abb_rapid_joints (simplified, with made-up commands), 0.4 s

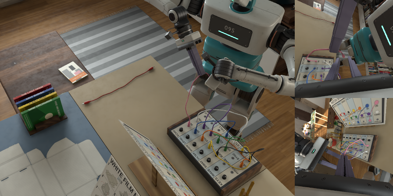R joints 123 45 -100 125 -69 43 -83, 390 13 366, 22 67 -71, -22 -67 -71, 3. L joints 96 32 -80 91 133 -99 -24, 349 61 322, -52 -32 -79, -85 12 51, 34. Torso joints 383. Base. Camera 1320 452 1325, -53 -41 -75, -62 79 0
T_ROB_R: MoveAbsJ [122.7,45.5,-100.5,124.7,-69.0,43.4,-82.7], v10, fine, tool0;
T_ROB_R: g_MoveTo 2.7;
T_ROB_L: MoveAbsJ [95.8,31.8,-79.9,91.4,133.3,-98.9,-23.6], v10, fine, tool0;
T_ROB_L: g_MoveTo 33.7;
Set_torso [382.5];
Set_base [0.0,0.0,0.0];

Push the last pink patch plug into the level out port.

T_ROB_R: MoveAbsJ [122.8,45.5,-100.3,124.6,-68.7,43.5,-82.8], v10, fine, tool0;
T_ROB_R: g_MoveTo 0.0;
T_ROB_L: MoveAbsJ [95.1,30.4,-81.7,94.4,132.3,-95.0,-22.1], v80, fine, tool0;
Set_torso [381.0];
